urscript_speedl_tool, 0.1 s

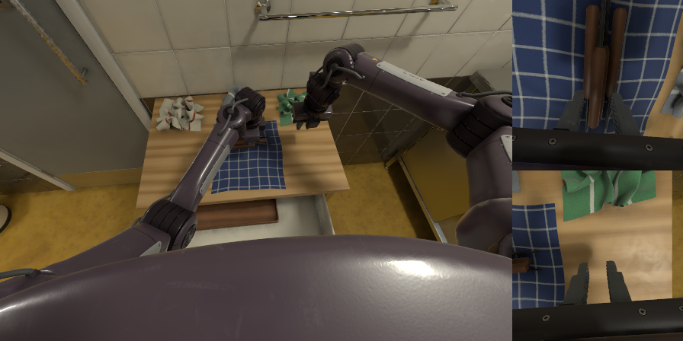R 162 572 483, -3 97 26, 99 1 10, 22. L -19 615 463, -1 98 19, -10 -19 98, 34. Base. Camera 787, 0 88 47, 100 0 0

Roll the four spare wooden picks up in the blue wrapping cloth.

speedl(in_tool([0.043, -0.016, 0.011, 0.00, 0.00, 0.00]), a=5) # right
rq_move(177) # right
speedl(in_tool([0.027, 0.034, -0.097, -0.01, 0.02, 0.28]), a=5) # left
rq_move(177) # left
set_base([0.000, 0.000, 0.00])
